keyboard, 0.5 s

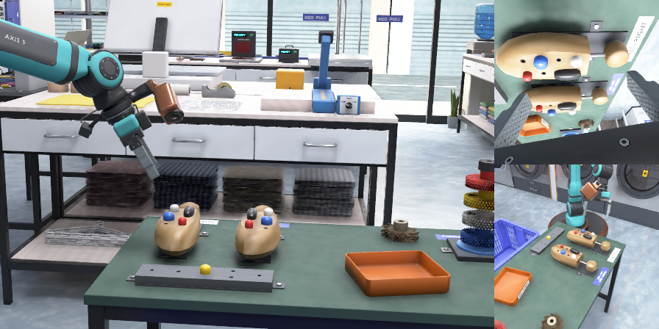R -198 322 1410, 47 88 8, -17 0 99, 110. Camera 489, 0 22 98, 100 -2 0

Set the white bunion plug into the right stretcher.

> a1 r1 s1
